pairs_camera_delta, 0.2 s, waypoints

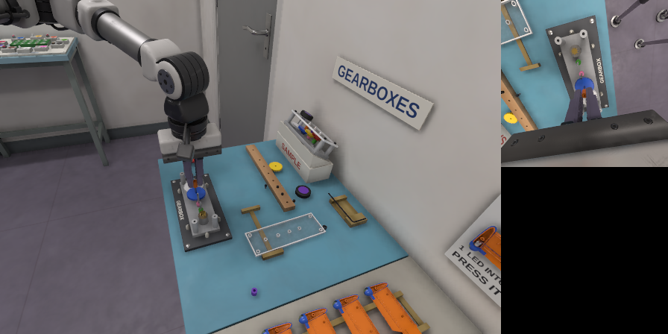R -120 28 550, -5 78 63, -93 18 -31, 8. Base. Camera 444, 5 -78 -63

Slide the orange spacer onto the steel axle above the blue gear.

position x=+0 y=+5 z=+4 grip=-3
